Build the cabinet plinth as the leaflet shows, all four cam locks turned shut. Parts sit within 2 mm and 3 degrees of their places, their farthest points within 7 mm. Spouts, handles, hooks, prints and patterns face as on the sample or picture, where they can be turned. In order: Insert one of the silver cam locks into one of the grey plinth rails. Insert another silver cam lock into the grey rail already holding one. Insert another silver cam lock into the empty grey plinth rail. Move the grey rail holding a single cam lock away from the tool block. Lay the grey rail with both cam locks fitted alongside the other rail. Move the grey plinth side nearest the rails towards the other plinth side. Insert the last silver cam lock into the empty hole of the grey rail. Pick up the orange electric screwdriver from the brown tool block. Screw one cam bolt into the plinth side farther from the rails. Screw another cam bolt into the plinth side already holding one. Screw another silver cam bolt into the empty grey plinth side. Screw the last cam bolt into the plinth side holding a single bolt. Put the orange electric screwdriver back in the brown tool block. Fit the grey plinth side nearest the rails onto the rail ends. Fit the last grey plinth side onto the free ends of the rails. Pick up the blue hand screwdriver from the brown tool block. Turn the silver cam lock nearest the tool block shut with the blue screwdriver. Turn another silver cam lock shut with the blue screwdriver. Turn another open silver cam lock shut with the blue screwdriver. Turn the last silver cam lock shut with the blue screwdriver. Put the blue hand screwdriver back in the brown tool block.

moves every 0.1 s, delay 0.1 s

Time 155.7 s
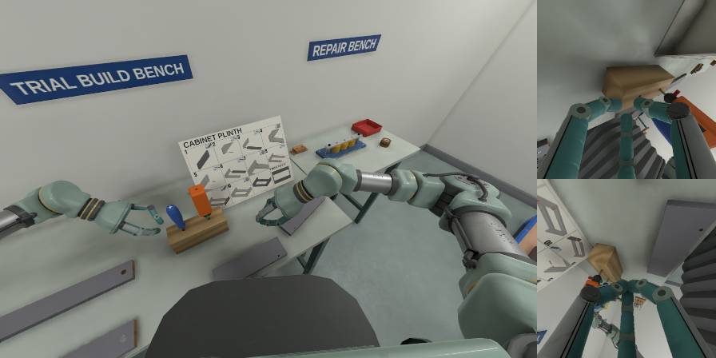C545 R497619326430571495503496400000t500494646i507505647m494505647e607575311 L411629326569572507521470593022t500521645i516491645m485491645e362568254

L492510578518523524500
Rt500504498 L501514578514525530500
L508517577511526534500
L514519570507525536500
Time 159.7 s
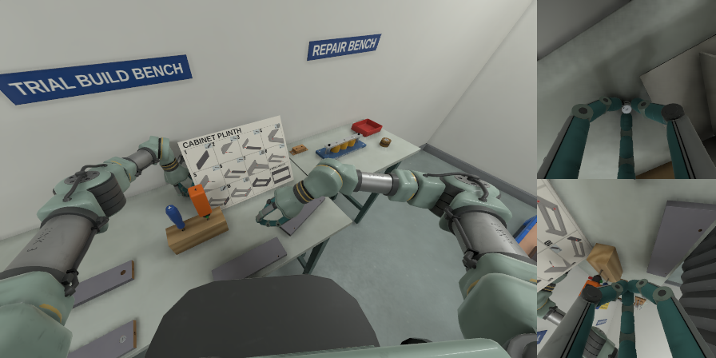C545 R497619326429571495503496400000t500495646i507506647m494506647e606575310 L413650380510599502585490552015t500516646i514492646m487492646e409572309

Lt500496500i496502500m504503500
Lt500498499i497502498m503502498
Lt500495497i494504496m507504495
hold
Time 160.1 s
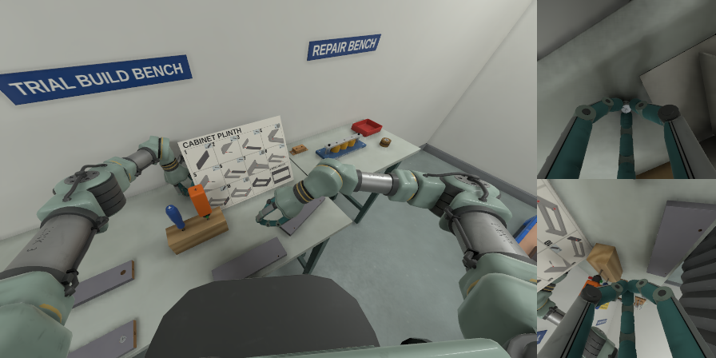C545 R497619326429571495503496400000t500494646i507506647m494506647e606575310 L413650380510599502585490552011t500514647i512493647m489494647e409572309

hold
Lt500496498m506503497
hold
Lm505503497
hold
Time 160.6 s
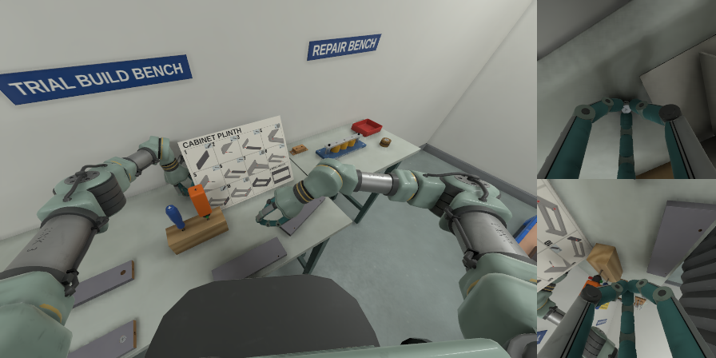C545 R497619326429571495503496400000t500494646i507506647m494506647e606575310 L413650380510599502585490552010t500513646i512493646m490494646e409572309

hold
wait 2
L501497497
hold
hold
